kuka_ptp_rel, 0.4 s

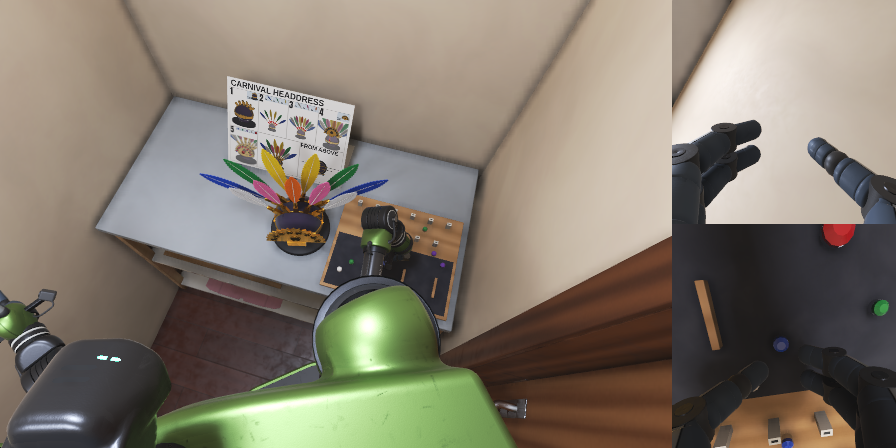R joints 34 -1 97 -35 -99 -89, 364 -469 861, 6 7 -100, 63 77 9, 25, tips 0 -22 146, 12 20 147, -12 20 147. L joints 21 -20 141 1 -25 -1, 482 371 1349, 66 25 71, 66 24 -71, 38, tips 0 28 146, 12 -27 146, -12 -26 147. Torso joints 723. Base. Camera 33 -152 2022, 39 -17 -91, -39 -92 0

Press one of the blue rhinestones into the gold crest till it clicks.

R: PTP_REL {A1 -0.04, A2 -0.04, A3 -1.63, A4 0.12, A5 1.32, A6 0.99}
R: GRIP(23.8)
L: PTP_REL {A1 -0.14, A2 0.05, A3 -0.05, A4 -0.32, A5 -0.02, A6 0.24}
L: GRIP(38.0)
